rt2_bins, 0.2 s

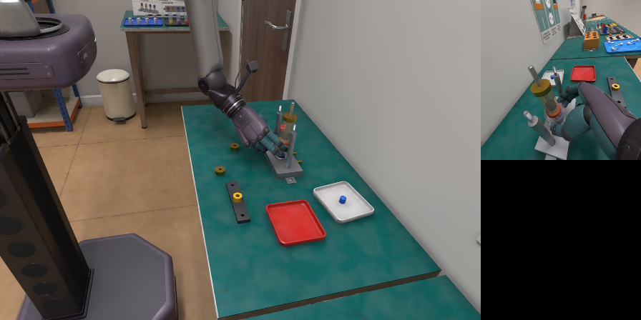R 577 -65 59, 73 -2 -69, -4 -100 0, 42, tips 15 18 124, 23 77 125, 6 74 125, -10 40 60, -21 40 55. Base. Camera 306 -677 485, 21 78 -59, 97 -23 5

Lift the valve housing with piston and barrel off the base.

0 128 128 130 128 128 128 182 128 128 128 128 128 128 128 128 128 128 129 127 128 129 126 128 128 128
